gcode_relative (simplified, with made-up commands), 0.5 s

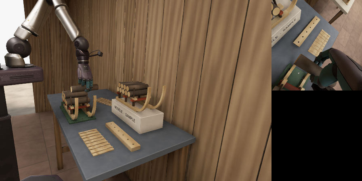R 281 -298 238, 14 42 -89, -27 -85 -45, 30, tips 15 24 124, 23 69 125, 6 69 125, -10 42 56, -22 42 51. Base. Camera -265 -1095 465, 76 60 -24, 63 -77 4

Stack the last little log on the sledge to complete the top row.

G91 G1 X28.7 Y91.3 Z-17.6 A1.6 B-0.3 C-0.4 S15.3
